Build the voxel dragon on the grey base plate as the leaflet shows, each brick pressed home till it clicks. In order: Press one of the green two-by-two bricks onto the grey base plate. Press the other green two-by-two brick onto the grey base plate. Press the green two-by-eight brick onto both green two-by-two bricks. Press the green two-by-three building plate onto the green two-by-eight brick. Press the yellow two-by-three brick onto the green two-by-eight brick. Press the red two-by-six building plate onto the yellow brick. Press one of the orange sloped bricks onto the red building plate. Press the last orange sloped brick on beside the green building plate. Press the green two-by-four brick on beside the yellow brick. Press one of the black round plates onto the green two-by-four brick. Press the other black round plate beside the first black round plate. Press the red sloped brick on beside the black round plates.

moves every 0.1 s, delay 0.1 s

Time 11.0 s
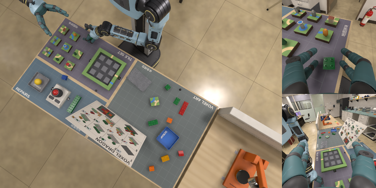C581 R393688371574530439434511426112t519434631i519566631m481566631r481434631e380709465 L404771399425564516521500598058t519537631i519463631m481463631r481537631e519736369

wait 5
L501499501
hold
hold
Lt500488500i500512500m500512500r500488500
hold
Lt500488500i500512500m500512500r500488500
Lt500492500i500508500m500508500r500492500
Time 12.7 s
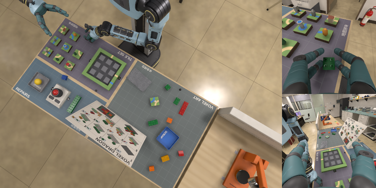C581 R393688371574530439434511426112t519434631i519566631m481566631r481434631e380709465 L404771399425565516521500598022t519519630i519481630m481477631r481522631e519736369

Lt500485493i500524487m500533484r500468484
Lt500511505i500485507m500502501r500499501
Lm500502501r500498501
Lt500511505i500484507m500503501
Lm500505500r500496500
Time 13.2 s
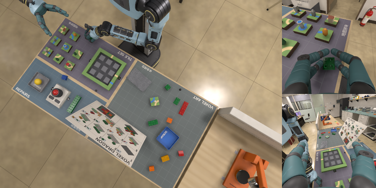C581 R393688371574530439434511426112t519434631i519566631m481566631r481434631e380709465 L404771399425565516521500598009t519515629i519490628m481478631r481522631e519736369

Lt500501501r500495500
Li500499500m500506499r500495499
L502498500m500507499r500494499
L502490499500501500500r500493498
L503479498500503501500m500508498
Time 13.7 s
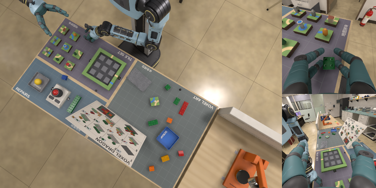C581 R393688371574530439434511426112t519434631i519566631m481566631r481434631e380709465 L404771399425565516521500598022t519519632i519481631m481478632r481522632e519736369

L506464494500507501500
L511452489500512500500m500509497r500492497
L516445484500518500500r500491497e496492452
L519443480500522500500m500509497e495487443
L522449477500524500500m500509497r500490497
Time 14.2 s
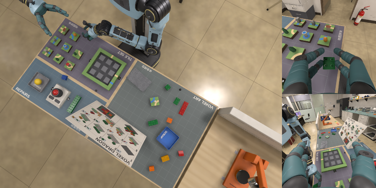C581 R393688371574530439434511426112t519434631i519566631m481566631r481434631e380709465 L408755396428564526534500594021t519519632i519481631m481479632r481522632e519735361

L523457475500524500500m500510497
L523467480500521500500m500510496r500489496
L520476485500516500500m500511496
L514486492501510500500r500488496
L508493497m500512496
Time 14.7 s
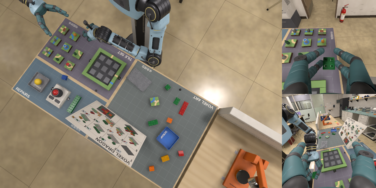C581 R393688370574530439434511426112t519434631i519566631m481566631r481434631e380709465 L416741388438565545559501581021t519519632i519481631m481479631r481522631e519728341

Lr500487496
Lm500513496
hold
Lr500486496
Lm500514496 B500503501
Lr500485496 B501511504
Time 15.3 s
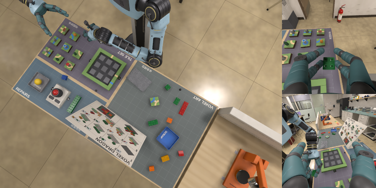C581 R393688371574530439434511426112t519434631i519566631m481566631r481434631e380709465 L417740388439564547561500579021t519519632i519481631m481479631r481521631e520727339

B502523509
Lm500515495r500484495 B503536514
Lm500516495 B503548518
Lr500484495 B503557522
B504564524
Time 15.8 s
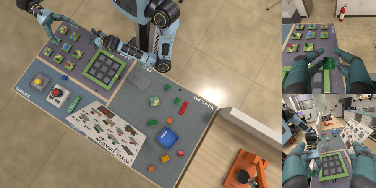C581 R407688355576530442437511423112t519434631i519566631m481566631r481434631e387709451 L430740373438564544558500582021t519519632i519481631m481479631r481521632e533727330

Lm500517494r500483494 B504567526
B504568526
Lm500518494 B503567526
L501499501r500482494 B504564524
Lm500519494 B504557522
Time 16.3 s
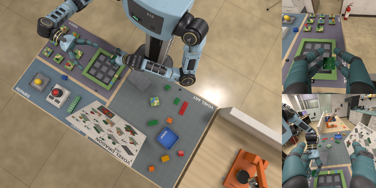C581 R438688323581530450445511417112t519434631i519566631m481566631r481434631e409709419 L459740343434564538550500587021t519519632i519481631m481479631r481521632e565727311

B503548519
Lr500481493 B502538515
Lm500520493 B502526510
Lr500480493 B501513505
hold
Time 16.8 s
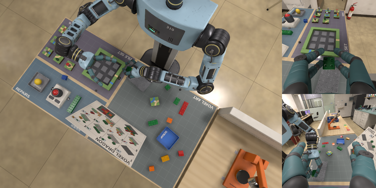C581 R459688305584530454449511415112t519434631i519566631m481566631r481434631e426709397 L479740327431564535545500589021t519519632i519481631m481479632r481521632e588727299

Lm500521493
hold
Lm500521492r500479492
hold
Lm500522492r500478492
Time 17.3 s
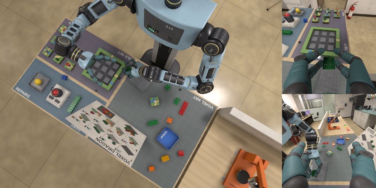C581 R458688306584530454449511415112t519434631i519566631m481566631r481434631e427709396 L478740327432564535545500589021t519519632i519481631m481479632r481521632e588727299

Lm500522491
hold
Lm500523491r500477491
hold
hold
